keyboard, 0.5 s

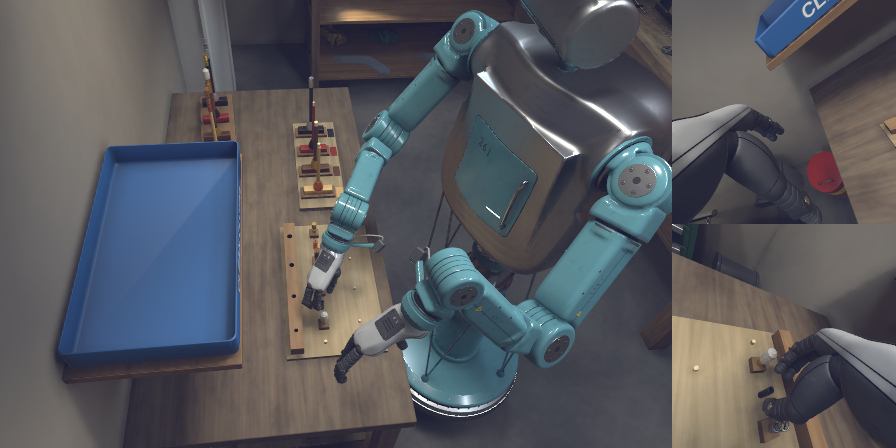R 11 1041 637, 0 100 1, -61 1 -79, 35, tips 15 22 124, 24 72 125, 6 72 125. L 92 812 380, 0 100 0, 91 0 43, 96, tips 15 12 123, 21 -106 124, 4 -106 125. Base. Camera 1104, 3 77 63, 100 -4 0

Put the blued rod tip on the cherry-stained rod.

R> f15 x8 thumb 0 4 0 index 0 -4 0 middle 0 -4 0
